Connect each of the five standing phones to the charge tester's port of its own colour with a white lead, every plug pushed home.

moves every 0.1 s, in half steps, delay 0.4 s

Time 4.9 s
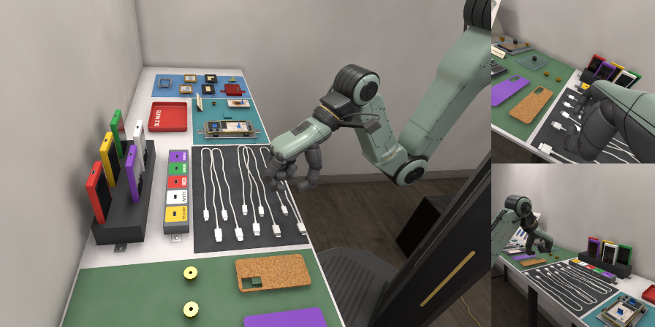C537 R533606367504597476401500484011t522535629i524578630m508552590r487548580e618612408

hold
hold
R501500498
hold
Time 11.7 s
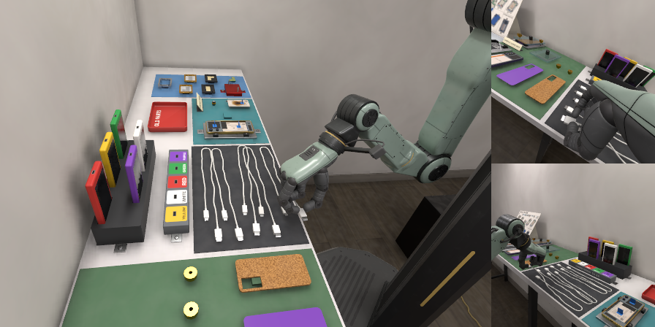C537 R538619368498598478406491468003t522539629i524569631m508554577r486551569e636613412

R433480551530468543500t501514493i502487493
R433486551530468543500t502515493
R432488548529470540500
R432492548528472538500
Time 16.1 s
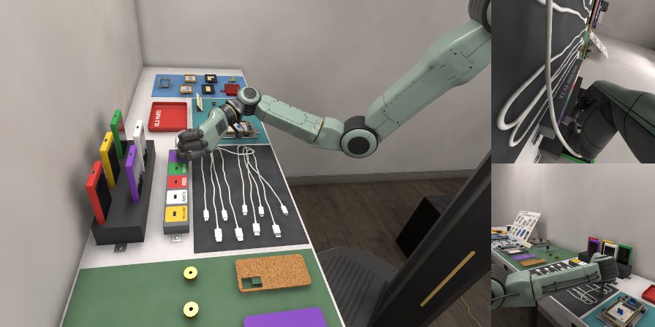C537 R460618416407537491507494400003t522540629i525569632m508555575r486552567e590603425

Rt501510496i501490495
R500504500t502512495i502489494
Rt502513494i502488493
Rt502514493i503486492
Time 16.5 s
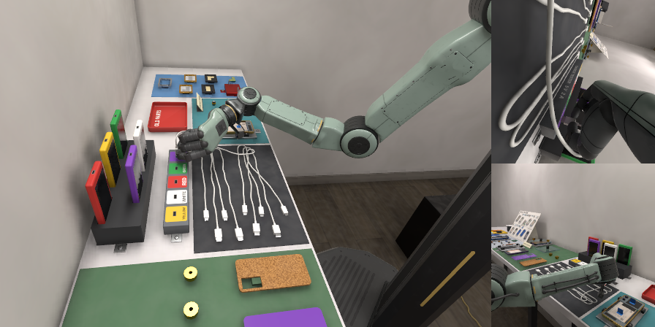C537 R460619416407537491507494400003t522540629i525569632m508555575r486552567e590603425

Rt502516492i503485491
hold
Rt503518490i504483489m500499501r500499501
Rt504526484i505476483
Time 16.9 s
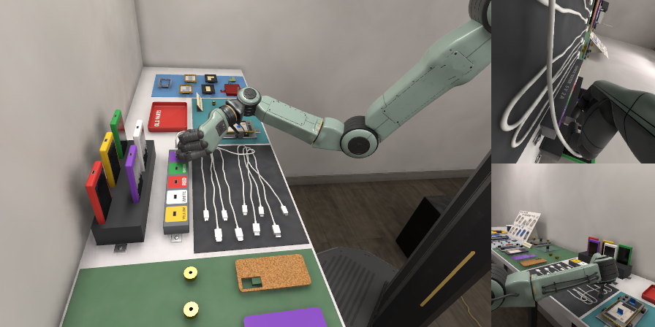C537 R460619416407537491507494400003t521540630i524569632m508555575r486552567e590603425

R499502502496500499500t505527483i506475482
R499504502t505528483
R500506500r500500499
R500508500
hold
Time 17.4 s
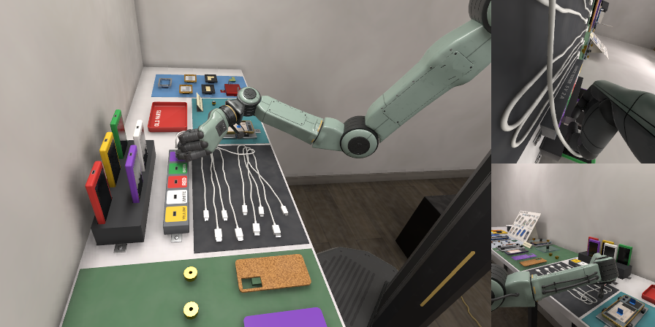C537 R460619416408537491507493400002t521540629i524569632m508554576r486551568e590603425

R498508499
R498510499
hold
hold
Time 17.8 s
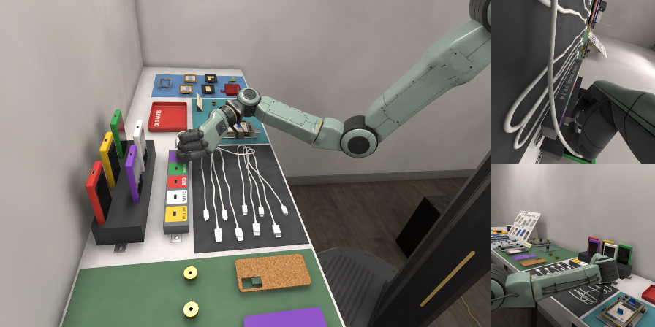C537 R460619416407537491507493401002t521540630i524569632m508554576r486551567e590603425

hold
R498510499
hold
hold
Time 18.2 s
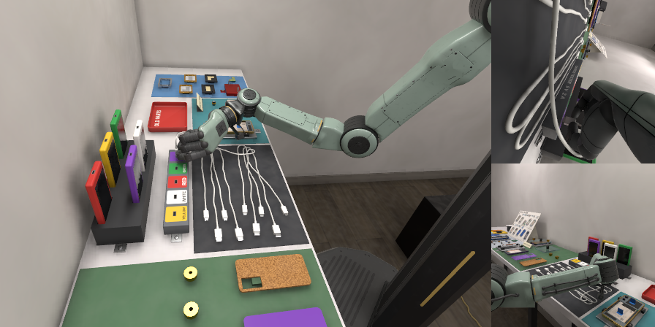C537 R460620416407537491507493401002t521540630i524569632m508554576r487551567e590603425

hold
R500506500
R500504500
R498504499
hold
R498506499
R498508499
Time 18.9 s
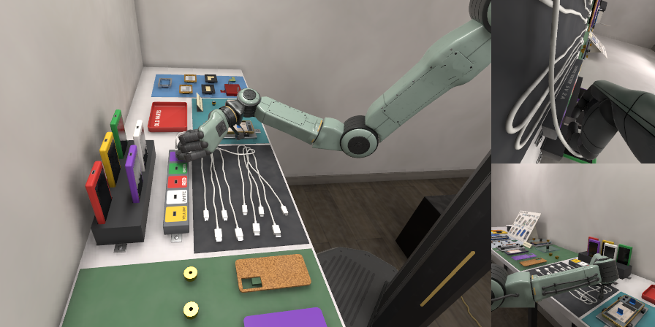C537 R460620416408537491507493401002t521540630i524569632m508554576r487551567e590603425

R498510499
R498512499
R498514499
hold
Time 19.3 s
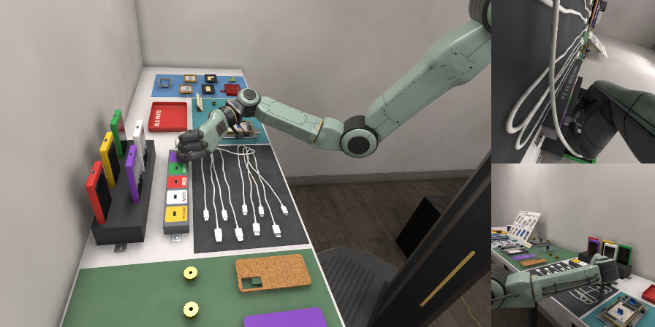C537 R460620416407537491507493401002t521540630i524569632m508554576r487551567e590603425

R498514499
R499514502
R497514500
R498512499
hold
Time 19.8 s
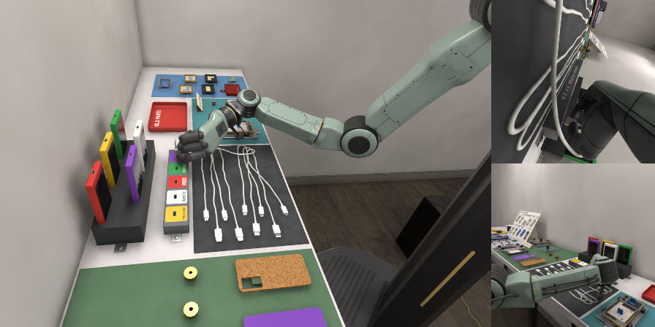C537 R460620416407536491507493401002t520540630i524569632m508554576r487551567e590603425

hold
hold
hold
R498510499
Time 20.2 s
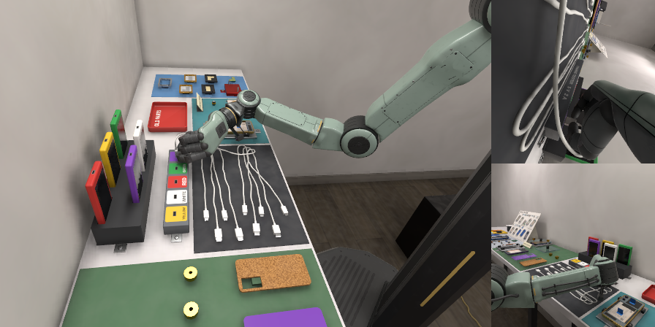C537 R460621416407537491507493401002t520540630i524569632m508554576r487551567e590603425

R498512499
hold
R498514499
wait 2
R497512500
hold
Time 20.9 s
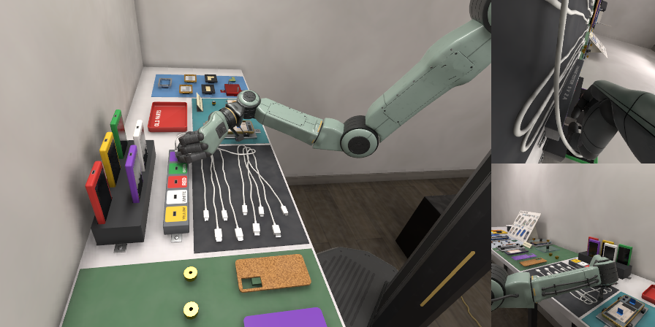C537 R460621416407536491507493401002t520540630i524569632m508554576r487551567e590603425

R498512499
hold
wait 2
R497510500t506526485i505476484r500500501
R497506500t505516491i503487491m500499505r500498505
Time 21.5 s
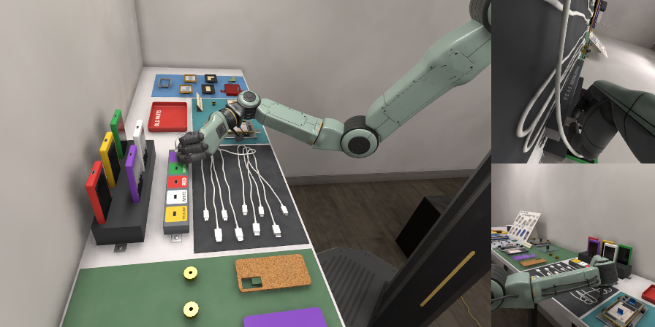C537 R460621416407536491507492401002t519540630i524569632m508554576r487551567e590603425

Rt503503497i500500497m500500507r500498510
R498506499t503498499i499505499m500498510r500499509
R501500498502496501500i499505499m500499509r500499507
R501488498500494503500t502498500m500500503r500499504
R499478502500492503500m500501502
R493476502500492503500m500501502
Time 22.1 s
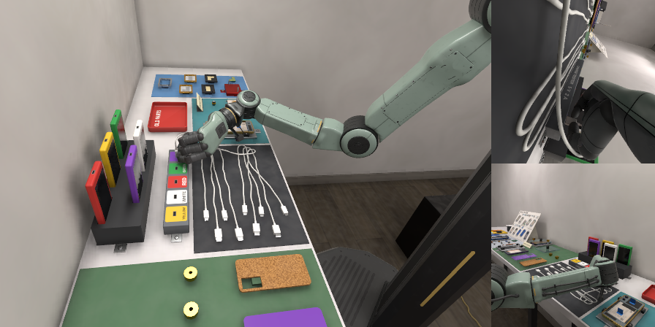C537 R460622416408537490508493401003t522540629i524572630m508552585r487549577e590603425

R486482501500492503500t499500500m500500502
R484492500i500499500
R489496501
hold
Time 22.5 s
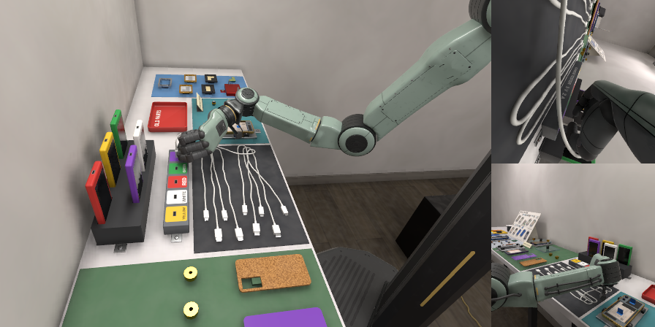C537 R459618416407535486513493401006t523538629i524575630m508552589r487548580e587601427

hold
Rt500501500i500499500
R500500500t500504500i500495500
Rt500504500
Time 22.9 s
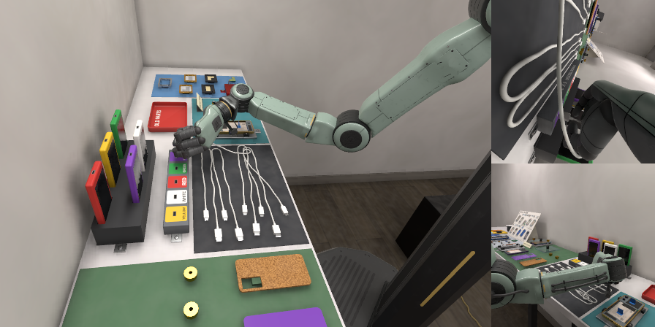C537 R457617416408535484515493401005t522538629i524574630m508552589r487548580e584600428

Rt500504500i500495500
Rt500503500i500495500
Rt500503500i500495500
Rt500503500i500495500
Rt500504500i501495500
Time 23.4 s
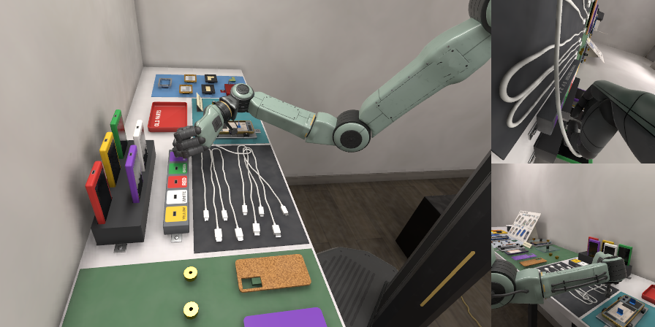C537 R457617416408535484515493401000t522542629i524570631m508552589r487548580e585600428

Rt500504500i501495499
Rt500505499i501495498
Rt500501499i500498499
Rt501511494i502489493m500500498r500500498
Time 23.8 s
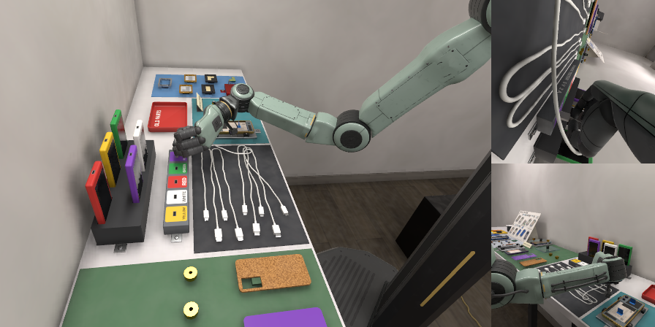C537 R457617416408535484515493401000t522545629i525565631m508552589r487548580e585600428

Rt503522486i504479485m500500496r500500496
Rt505529479i506474478
Rt505526482i505477481m500500496r500500496
R500504500t504522486i504480485m500500496r500500497
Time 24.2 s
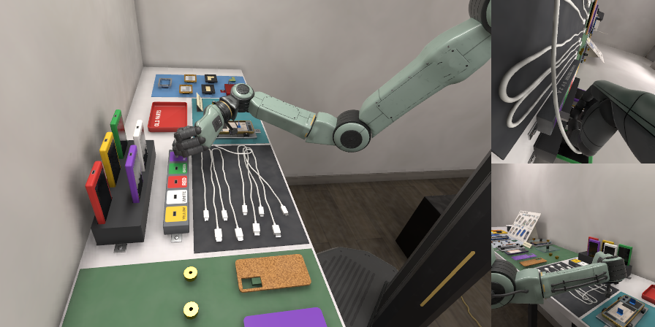C537 R457617416408535484515493401000t522547629i525563631m508552589r487548579e585600428

R500508500t504518489i504483488m500500496r500500497
R501510498t503514492i502486491m500500496r500501497
R501512498t504517490i503484489m500500496r500501497
R500512500t505520488i504482487m500500496r500501497
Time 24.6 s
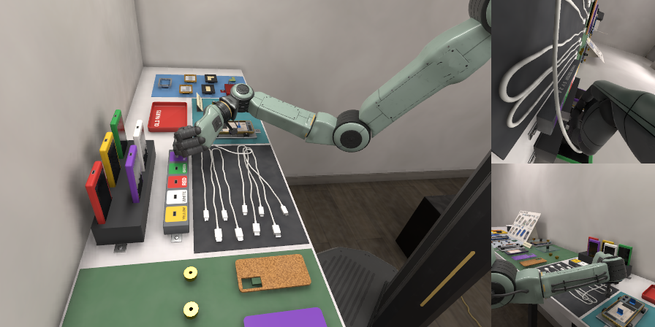C537 R457617416408535484515493401000t521549628i526560629m508552583r487548574e584600428

R500512503500498500500t505523486i504479485m500500497r500501497
R500512500t506525483i505477482m500501497r500501497
R500512497500500500500t507527481i506475480r500501498
R500512500m500501499r500502499
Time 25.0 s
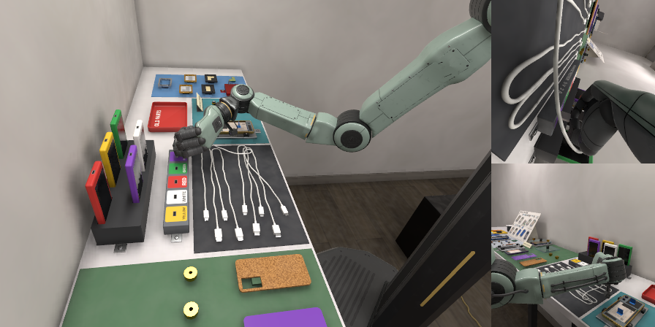C537 R457617416407534484515493401000t521549628i526560629m508552578r487549571e584600428

hold
hold
hold
R500508500
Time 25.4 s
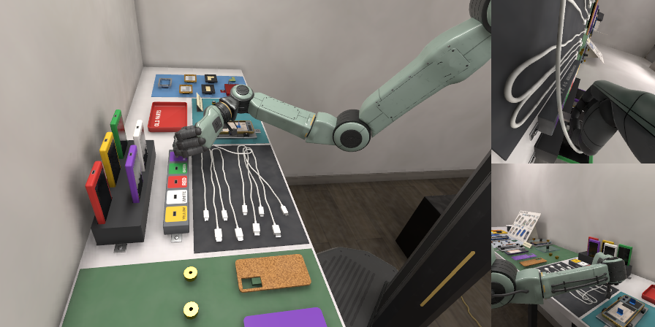C537 R457617416407534483515493401000t520549628i526560629m508553576r487551568e584600428

R500504500
hold
hold
hold
R501508498
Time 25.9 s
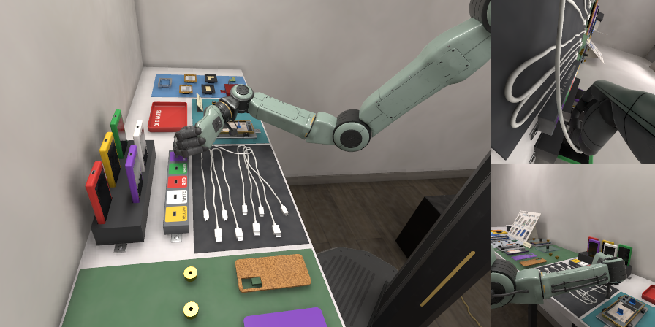C537 R457617416408534483515493401000t520549628i526560629m508554576r487552568e584600428

R501512498
R500516500
R499518502
R500520500
hold
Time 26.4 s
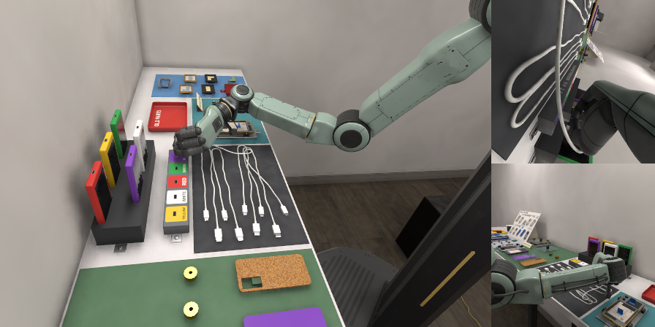C537 R457617416407534483515493401000t520549628i526560629m508554576r487552568e584600428

hold
R500512500t506524484i505479483m500500501r500499501
R500506500t504510493i502493493m500499506r500498505
Rt503493500i499511500m500499512r500499506
R501506498t502485502i498517501m500500508r500497509
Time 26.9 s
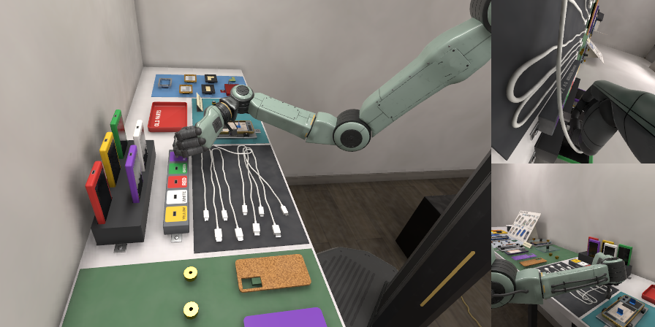C537 R457617416407534483515493401000t520549628i526560629m508554576r487552568e584600428

R505504497t502483504i497518503m500500504r500498508
R508500496t501487502i498513502m500500503
R514496499t500495500i499503501m500500504
R524494502t500501499i500499500
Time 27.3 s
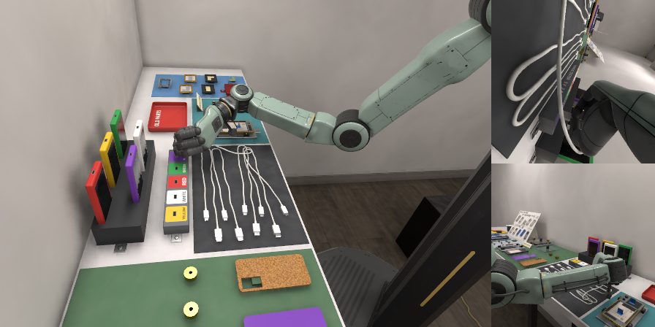C537 R457618416408535483515493401000t522543628i525569629m508552586r487550574e584600428

R536484504t500503499
R547470502498502499500i500498500
R556462494492510488500
R561458488485518477500
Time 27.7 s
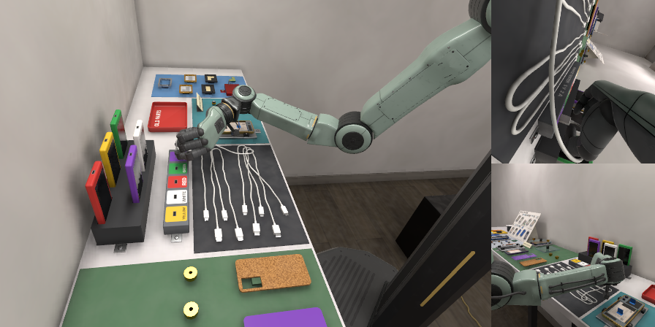C537 R461617416408534483515493401014t522532629i523579631m508553589r487548580e588601427

R555464483480524471500
R546472478477528465500
R540478476476530463500
R538484472476530463500
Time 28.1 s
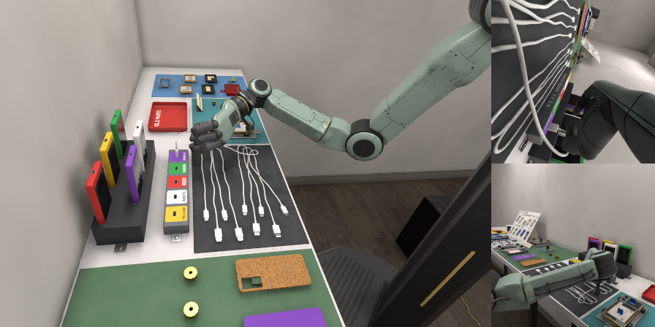C537 R473610415410542488507487401011t522535629i523578631m508553590r487548580e598606424

R539486468475530464500
R541488466475530464500
R540490463474530463500
R539494459475532461500
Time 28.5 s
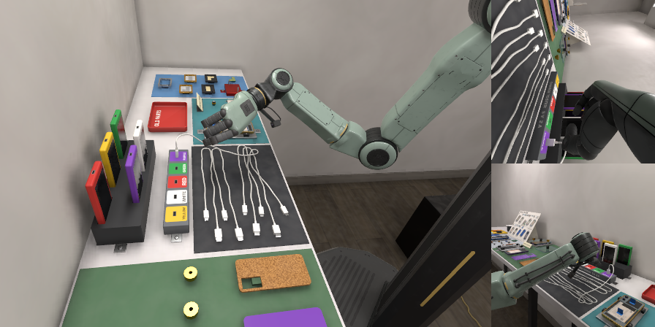C537 R483605411423564498479472406011t522535628i523578631m508553590r487548580e605609419

R541496456475532461500
R544498453475532461500
R546502447473532460500
R550506443472534459500
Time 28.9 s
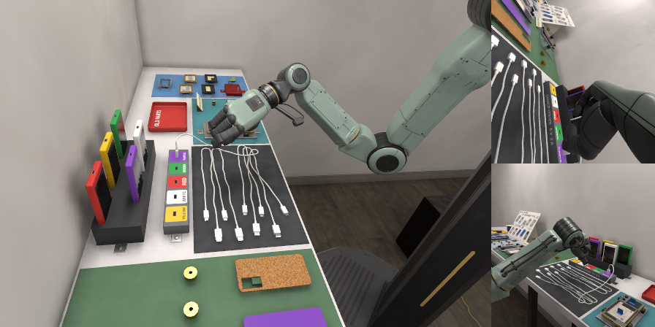C537 R493604403444583500449465421011t522535628i523578631m508553590r487548580e609610416

R554512438472534456500
R557518430470536455500
R559526425470536455500
R564538418470536455500
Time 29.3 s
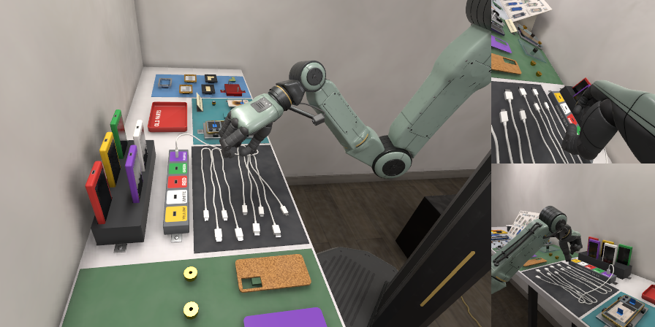C537 R506606389474596491419474448011t523535628i523578631m508553590r487548580e610611412

R562552421475532461500
R554564431483520473500
R538564451490510487500
R519554474
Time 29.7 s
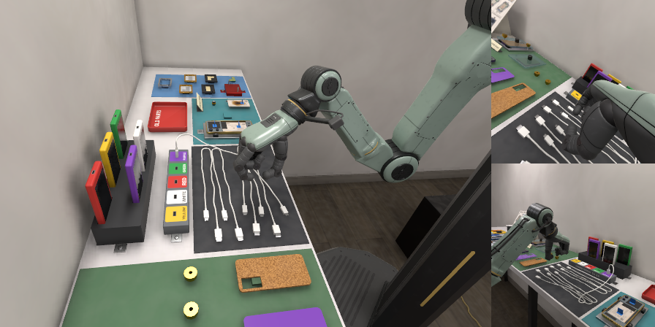C537 R519611373500597475404493474011t523535628i523578631m508553590r487548580e614611409

R508536491
R501516498
hold
hold
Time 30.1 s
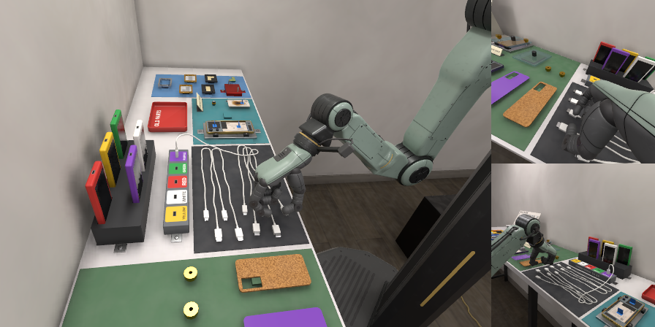C537 R528624362509594467401504484011t523535628i523578631m508553590r487548580e625612410

R503510500500502500500
R504522501500504500500
R504524501
R503518503
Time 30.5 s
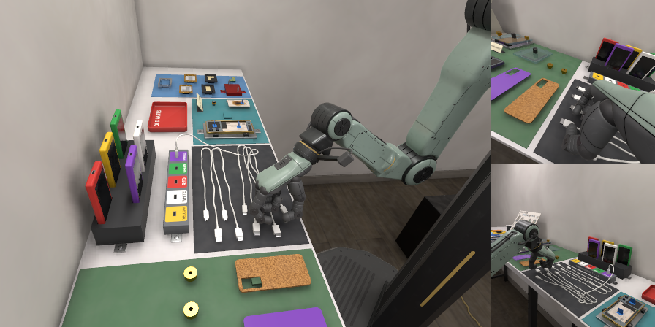C537 R528626361509594467401503484011t523535628i523578631m508553590r487548580e626613410

R509512502
R512504502
R509504502
R504508501
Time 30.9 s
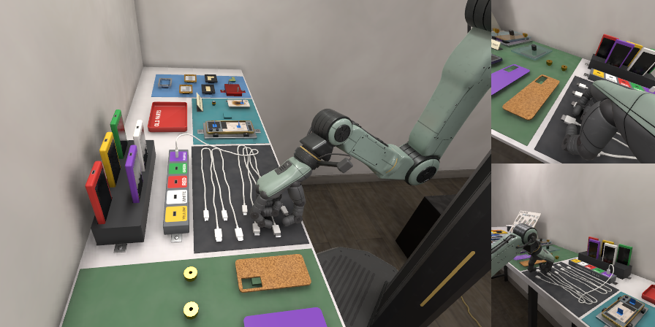C537 R529631362508594467401504485011t523535628i523578631m508553590r487548580e629613411

R501510498
R500508500
hold
hold
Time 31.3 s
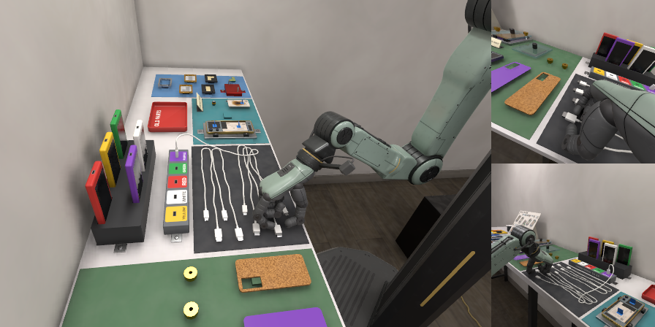C537 R531632362508594467401503486011t523535628i523578631m508553590r487548580e631613411

Rt500499500i500499500
Rt500502500i501496500
Rt500503500i501495500
Rt500504500
Rt500503500i500495500
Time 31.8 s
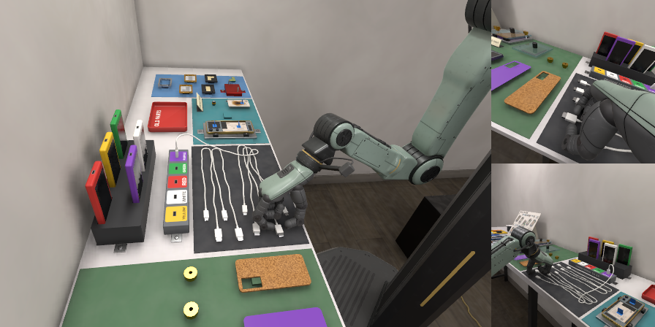C537 R530633362508594467401503485011t522535629i523577630m508553590r487548580e632613411

Rt500503500i500495500
Ri500495500
Rt500498500i500499500
R503504500t500501499i501498499m500500499r500500499
Rt500504497i501495497m500499496r500500496
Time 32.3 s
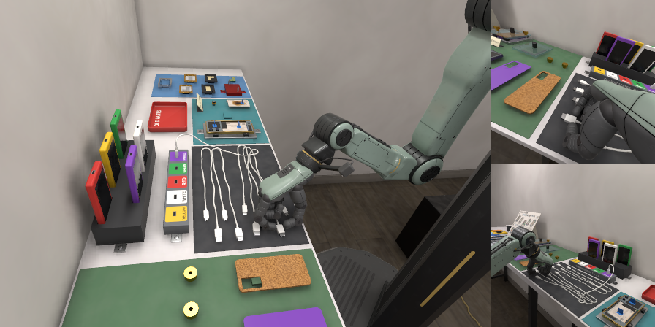C537 R530633362508594467401503485005t523539629i524572630m508553590r487548580e632613411

Rt500506497i501494497
Rm500500496r500500496
Rt501506498i501493497m500500496r500500497
Rm500500496r500500497
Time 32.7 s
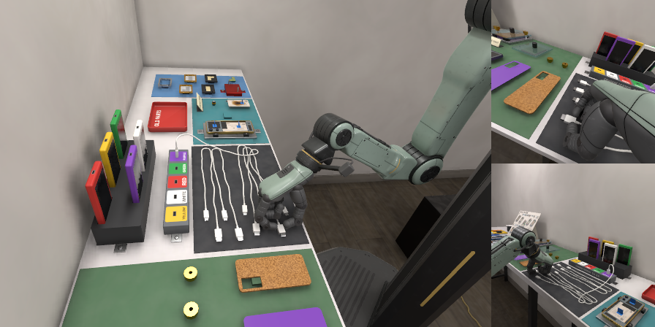C537 R530633362508594467401503486004t523539628i525571630m508553589r487548579e632613411

Rm500500496r500501497
R500500500m500500496r500501497
R500498500
R500494500m500500497r500501497
